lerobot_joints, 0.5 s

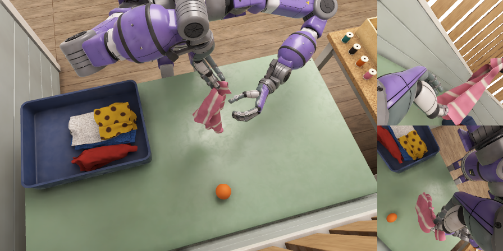R joints 148 31 -76 104 -58 94 61, 424 -12 422, 61 42 -67, -70 -10 -71, 0, tips 14 42 124, 23 51 126, 4 53 126, -13 47 122. L joints 86 77 -81 130 54 8 101, 429 79 237, -7 -99 -12, -100 7 0, 33, tips 15 -23 124, 21 -70 125, 4 -71 125, -13 -71 122. Torso joints 406. Base. Camera 766 -178 1040, -36 10 -93, 24 97 1
{"right_j1.pos": 148.2, "right_j2.pos": 30.8, "right_j3.pos": -76.2, "right_j4.pos": 103.5, "right_j5.pos": -57.9, "right_j6.pos": 93.9, "right_j7.pos": 60.8, "right_grip.pos": 0, "right_thumb_x.pos": 13.5, "right_thumb_y.pos": 42.4, "right_thumb_z.pos": 124.5, "right_index_x.pos": 22.5, "right_index_y.pos": 50.5, "right_index_z.pos": 125.8, "right_middle_x.pos": 3.8, "right_middle_y.pos": 52.9, "right_middle_z.pos": 126.2, "right_ring_x.pos": -12.9, "right_ring_y.pos": 46.6, "right_ring_z.pos": 121.5, "left_j1.pos": 85.6, "left_j2.pos": 77.4, "left_j3.pos": -81.4, "left_j4.pos": 130.0, "left_j5.pos": 54.3, "left_j6.pos": 8.1, "left_j7.pos": 100.6, "left_grip.pos": 34, "left_thumb_x.pos": 14.8, "left_thumb_y.pos": -22.9, "left_thumb_z.pos": 124.3, "left_index_x.pos": 20.7, "left_index_y.pos": -70.5, "left_index_z.pos": 124.9, "left_middle_x.pos": 4.0, "left_middle_y.pos": -71.1, "left_middle_z.pos": 125.0, "left_ring_x.pos": -12.9, "left_ring_y.pos": -71.5, "left_ring_z.pos": 122.0, "t1.pos": 406.0, "forward.pos": 0.0, "left.pos": 0.0, "turn_left.pos": 0.0}

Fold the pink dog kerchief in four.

{"right_j1.pos": 148.3, "right_j2.pos": 30.8, "right_j3.pos": -76.2, "right_j4.pos": 103.4, "right_j5.pos": -57.9, "right_j6.pos": 93.9, "right_j7.pos": 60.8, "right_grip.pos": 0, "right_thumb_x.pos": 18.2, "right_thumb_y.pos": 69.5, "right_thumb_z.pos": 111.8, "right_index_x.pos": 19.0, "right_index_y.pos": 34.2, "right_index_z.pos": 118.7, "right_middle_x.pos": 4.9, "right_middle_y.pos": 43.2, "right_middle_z.pos": 121.1, "right_ring_x.pos": -12.9, "right_ring_y.pos": 47.4, "right_ring_z.pos": 121.5, "left_j1.pos": 79.5, "left_j2.pos": 74.5, "left_j3.pos": -76.2, "left_j4.pos": 134.1, "left_j5.pos": 115.9, "left_j6.pos": 7.9, "left_j7.pos": 37.3, "left_grip.pos": 34, "left_thumb_x.pos": 14.6, "left_thumb_y.pos": -23.0, "left_thumb_z.pos": 124.5, "left_index_x.pos": 20.6, "left_index_y.pos": -70.5, "left_index_z.pos": 124.9, "left_middle_x.pos": 4.2, "left_middle_y.pos": -70.8, "left_middle_z.pos": 124.5, "left_ring_x.pos": -12.9, "left_ring_y.pos": -71.5, "left_ring_z.pos": 122.0, "t1.pos": 405.4, "forward.pos": 0.0, "left.pos": 0.0, "turn_left.pos": 0.0}
